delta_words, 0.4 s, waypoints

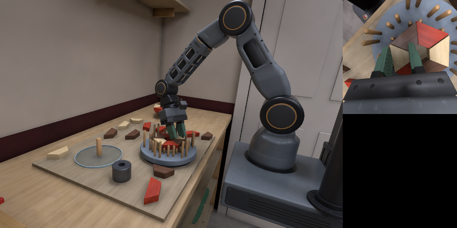R 43 288 689, 29 87 -41, -81 -1 -59, 33. Base. Camera 373, 2 29 96, 100 -7 0

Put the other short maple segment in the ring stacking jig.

R right 0 tipright 1 open 10 B500500500
